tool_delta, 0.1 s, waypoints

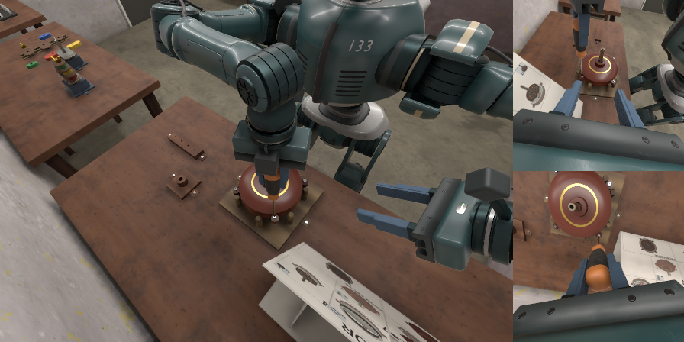R 1 370 237, -1 100 -1, 97 0 -25, 29. L 162 351 171, -64 54 55, 68 7 73, 54. Base. Camera 623, -7 82 57, 100 8 0

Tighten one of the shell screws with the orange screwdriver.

R501500502500500499471 L500500500500501500500 B500500500
